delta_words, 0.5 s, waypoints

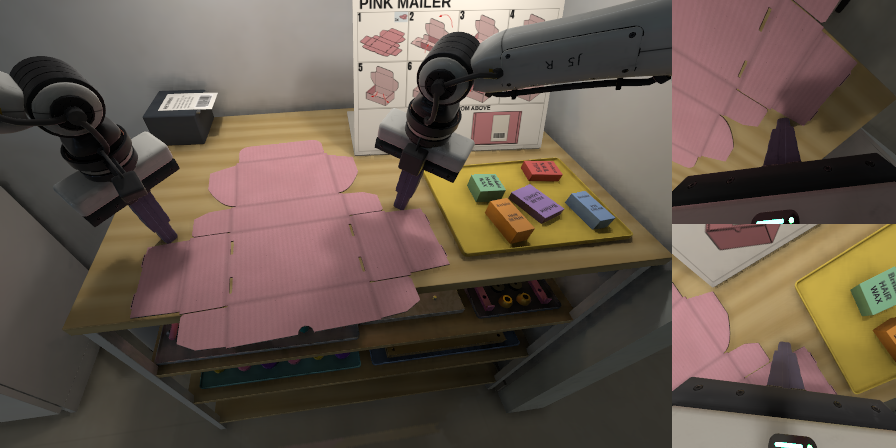R 121 407 423, -4 98 18, 85 13 -51, 0. L -284 407 344, -3 99 15, -61 10 -79, 0. Head -8 48. Camera 421, 0 74 67, 100 0 0

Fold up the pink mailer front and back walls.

R right 6 down 1 near 22 tipnear 2 cw 4 open 1 L right 1 down 1 away 5 cw 4 open 1 E500500
